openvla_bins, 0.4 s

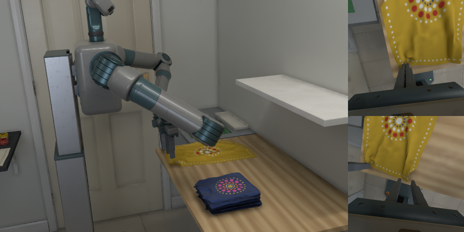R -16 178 1750, 6 89 45, 35 40 -85, 35. L -51 169 1948, 12 97 21, 24 18 -95, 2. Base. Camera 764, -5 -95 -30

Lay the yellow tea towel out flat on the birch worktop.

128 127 127 128 128 128 70 128 128 128 128 128 128 0 128 128 128
